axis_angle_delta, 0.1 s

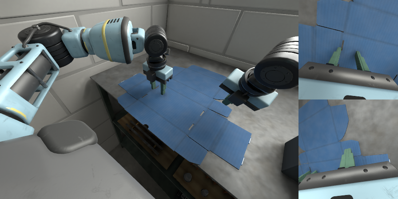R 604 6 54, 41 18 -90, -12 -96 -24, 0. L 554 261 16, 15 -1 -99, -11 -99 0, 44. Base. Head 37 44. Camera 210 49 342, 57 43 -70, 61 -80 0

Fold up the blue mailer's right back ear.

right position: 0.1 -1.8 0.0; rotation: -0.91 0.24 -0.33 6.0; gripper: 0.0
left position: 0.0 0.0 -1.7; rotation: 0.18 0.97 -0.18 0.7
base: 0.0 0.0 0.0
